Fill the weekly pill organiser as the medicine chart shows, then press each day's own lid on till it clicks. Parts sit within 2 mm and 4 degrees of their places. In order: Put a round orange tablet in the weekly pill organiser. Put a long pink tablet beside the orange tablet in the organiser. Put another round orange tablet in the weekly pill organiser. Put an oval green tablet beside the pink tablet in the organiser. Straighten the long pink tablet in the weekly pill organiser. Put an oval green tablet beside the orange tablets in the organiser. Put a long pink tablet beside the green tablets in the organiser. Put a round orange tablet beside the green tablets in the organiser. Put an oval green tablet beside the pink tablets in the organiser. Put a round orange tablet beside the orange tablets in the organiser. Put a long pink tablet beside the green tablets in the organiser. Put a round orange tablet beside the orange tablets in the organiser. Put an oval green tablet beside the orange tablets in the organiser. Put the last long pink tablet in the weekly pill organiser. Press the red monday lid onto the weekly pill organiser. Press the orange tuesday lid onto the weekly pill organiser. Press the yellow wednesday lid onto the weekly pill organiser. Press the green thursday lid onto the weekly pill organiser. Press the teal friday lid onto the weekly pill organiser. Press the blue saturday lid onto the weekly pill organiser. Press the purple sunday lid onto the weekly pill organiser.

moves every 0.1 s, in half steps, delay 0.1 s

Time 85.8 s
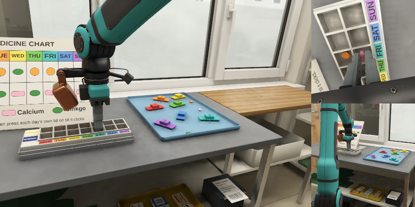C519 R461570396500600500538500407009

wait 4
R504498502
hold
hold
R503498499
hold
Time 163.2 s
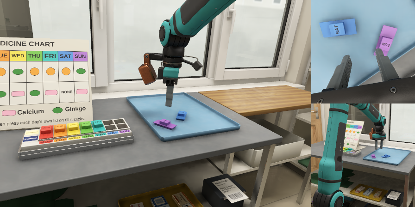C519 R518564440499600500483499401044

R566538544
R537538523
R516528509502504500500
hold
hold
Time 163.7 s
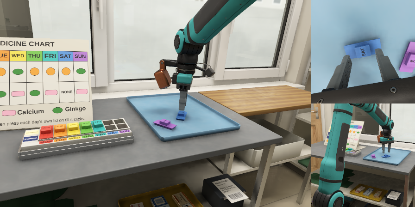C519 R527570445499600500477500403044

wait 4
R498496499
hold
hold
R498518499
R498536499
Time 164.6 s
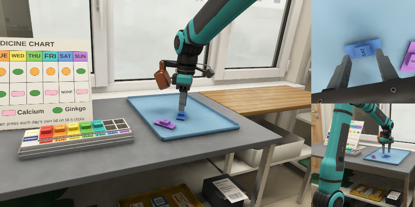C519 R527570445500600500476500403044

R498542499
R499532496
hold
R501504496500500500476
hold
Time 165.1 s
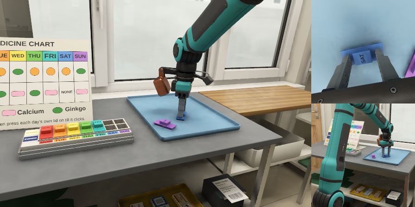C519 R527577445500600500476500403040

R500498500
hold
R500494500
R500472498
R495448495500498500500
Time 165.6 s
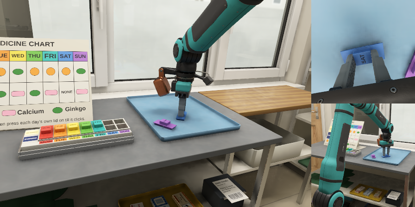C519 R527577445500600500476500403029

R472420478500490500500
R442408456500480500500
R406422429500468500500
R378448412500458500500
R361474400500450500500
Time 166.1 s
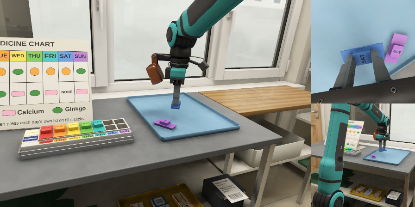C519 R515562437500600500490500400029

R355490396500444500500
R353496393500442500500
R355500391498444502500
R356500394498450502500
R361502399498458502500
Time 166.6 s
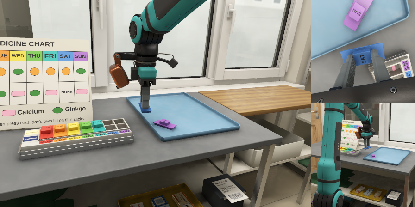C519 R487561417500600500526500404029

R375508410499472502500
R397516423
R430526448
R459532468
R482528486
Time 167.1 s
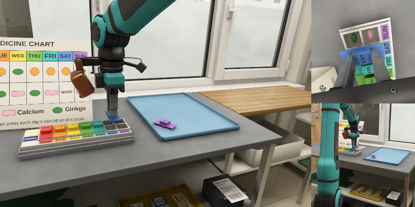C519 R468564404500600500538500408029

hold
hold
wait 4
R504498500
hold
hold
